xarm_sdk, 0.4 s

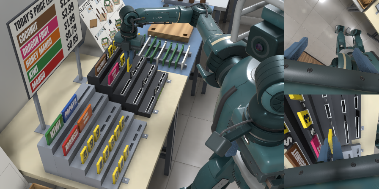R 317 -520 200, 0 0 -100, -86 51 0, 7. L 268 318 543, 0 0 -100, 0 -100 0, 110. Base. Camera 516 598 1025, -17 -73 -67, -98 21 1
right.set_servo_cartesian([316.5, -519.8, 199.8, -179.9, 0.0, -120.7])
right.set_gripper_position(55)
left.set_servo_cartesian([268.4, 318.4, 542.8, 179.9, -0.1, 0.0])
left.set_gripper_position(850)
base.move(0.0, 0.0, 0.0)

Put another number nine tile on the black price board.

right.set_servo_cartesian([266.5, -603.6, 205.9, -180.0, -0.3, -120.8])
right.set_gripper_position(1)
left.set_servo_cartesian([268.5, 318.2, 543.1, 180.0, -0.1, 0.0])
base.move(-0.1, 0.0, 0.0)
